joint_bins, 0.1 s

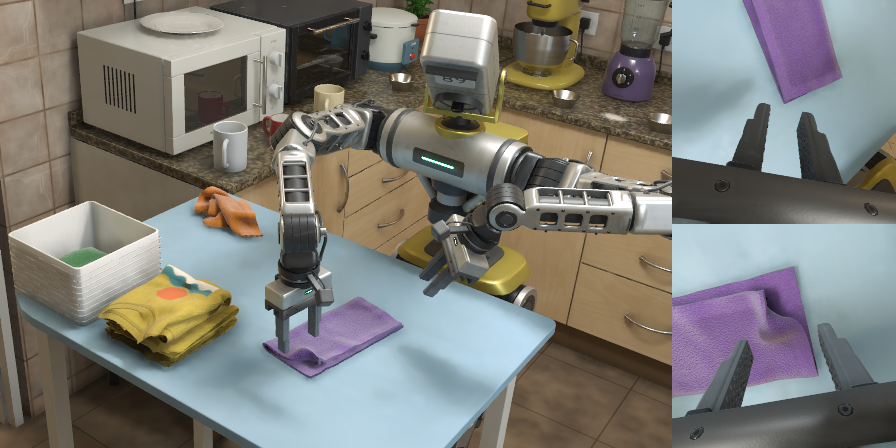R joints 104 -6 -120 45 -55 81 -39, 544 11 53, -6 0 -100, 99 -14 -6, 58. L joints 129 67 -119 129 -62 57 15, 352 146 135, 11 -52 -85, -65 -69 33, 26. Torso joints 393. Base. Camera 1507 774 906, -72 -52 -46, -61 79 6

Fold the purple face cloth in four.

128 130 128 129 128 129 128 135 129 134 131 127 128 132 112 59 128 128 128 128
